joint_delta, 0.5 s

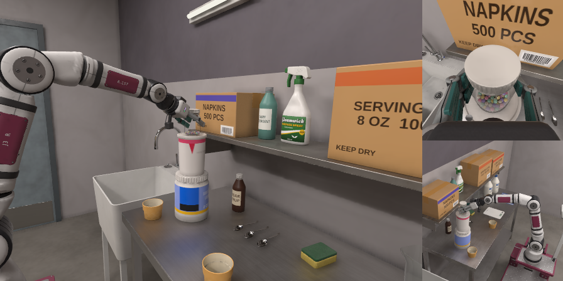R joints 87 11 11 91 12 18 -15, 453 -655 1305, 28 -82 -49, -95 -32 -1, 65. Torso joints 386. Camera -403 -131 1408, 80 -57 -17, -58 -82 2

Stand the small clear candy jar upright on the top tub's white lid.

R500500500499499501501528
